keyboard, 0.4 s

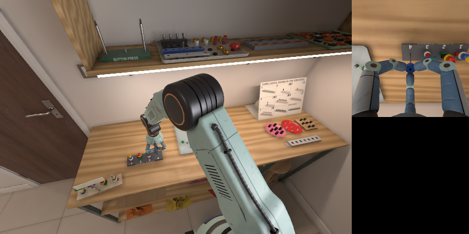R -115 677 411, 0 100 0, -95 0 31, 18, tips 0 -17 132, 15 8 133, -15 8 132. Base. Camera 774, 0 71 71, 100 0 0

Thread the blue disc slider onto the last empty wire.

> f6 x15 thumb 0 -1 2
